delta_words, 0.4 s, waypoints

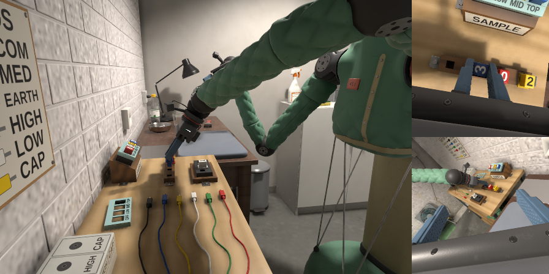R 44 20 1240, -43 23 -87, -79 38 49, 110. L -122 255 780, -56 82 -7, -12 0 99, 23. Base. Camera 320, -1 25 97, 100 2 0

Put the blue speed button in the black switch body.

R right 0 L right 18 up 35 away 5 cw 17 close 23 B500500500
